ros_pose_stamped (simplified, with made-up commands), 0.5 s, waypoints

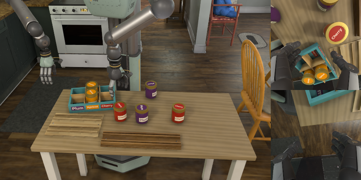R 396 -268 937, 1 0 -100, 97 25 1, 91, tips 0 -55 145, 23 54 146, 0 53 147, -23 54 147. L 396 176 945, -4 1 -100, 99 -15 -4, 86, tips 0 52 145, 23 -51 147, 0 -51 147, -23 -50 147. Base. Camera 1441 691 1703, -78 -31 -55, -36 93 -2
right_pose: {position: {x: 0.3960, y: -0.2683, z: 0.9366}, orientation: {x: 0.611, y: 0.792, z: 0.004, w: 0.002}}
right_gripper: {position: 0.0906}
right_thumb: {thumb_x: 0.0000, thumb_y: -0.0552, thumb_z: 0.1452}
right_index: {index_x: 0.0230, index_y: 0.0536, index_z: 0.1464}
right_middle: {middle_x: 0.0000, middle_y: 0.0531, middle_z: 0.1467}
right_ring: {ring_x: -0.0230, ring_y: 0.0536, ring_z: 0.1468}
left_pose: {position: {x: 0.3962, y: 0.1759, z: 0.9452}, orientation: {x: -0.758, y: -0.652, z: 0.011, w: 0.016}}
left_gripper: {position: 0.0859}
left_thumb: {thumb_x: 0.0000, thumb_y: 0.0524, thumb_z: 0.1448}
left_index: {index_x: 0.0230, index_y: -0.0506, index_z: 0.1468}
left_middle: {middle_x: 0.0000, middle_y: -0.0512, middle_z: 0.1467}
left_ring: {ring_x: -0.0230, ring_y: -0.0503, ring_z: 0.1469}
base: {forward: 0.0000, left: 0.0000, turn_left: 0.000}

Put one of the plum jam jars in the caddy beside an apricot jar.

right_pose: {position: {x: 0.3963, y: -0.2672, z: 0.9372}, orientation: {x: 0.611, y: 0.792, z: 0.004, w: 0.002}}
right_gripper: {position: 0.0916}
right_thumb: {thumb_x: 0.0000, thumb_y: -0.0554, thumb_z: 0.1452}
right_index: {index_x: 0.0230, index_y: 0.0539, index_z: 0.1464}
right_middle: {middle_x: 0.0000, middle_y: 0.0534, middle_z: 0.1467}
right_ring: {ring_x: -0.0230, ring_y: 0.0539, ring_z: 0.1468}
left_pose: {position: {x: 0.4415, y: 0.3336, z: 0.9282}, orientation: {x: -0.739, y: -0.673, z: 0.016, w: 0.016}}
left_gripper: {position: 0.0858}
left_thumb: {thumb_x: 0.0000, thumb_y: 0.0520, thumb_z: 0.1448}
left_index: {index_x: 0.0230, index_y: -0.0514, index_z: 0.1467}
left_middle: {middle_x: 0.0000, middle_y: -0.0511, middle_z: 0.1468}
left_ring: {ring_x: -0.0230, ring_y: -0.0507, ring_z: 0.1469}
base: {forward: -0.0001, left: -0.0001, turn_left: 0.000}
